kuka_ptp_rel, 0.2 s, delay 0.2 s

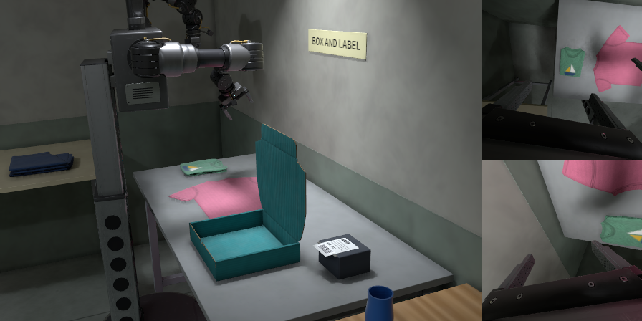R joints 87 -11 -99 98 -58 -40 -92, 467 199 334, 46 49 -74, -83 -5 -55, 110. L joints 4 133 -4 130 -60 32 136, 318 486 518, 0 0 -100, 0 -100 0, 110. Torso joints 932. Base. Camera 22 -1913 781, 19 93 -30, 98 -22 -4

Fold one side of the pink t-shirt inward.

R: PTP_REL {A1 -7.25, A2 -0.24, A3 4.10, A4 0.02, A5 -4.02, A6 -10.72, A7 7.74}
L: PTP_REL {A1 -0.04, A2 0.01, A3 -0.01, A4 -0.08, A5 0.00, A6 0.03, A7 -0.06}
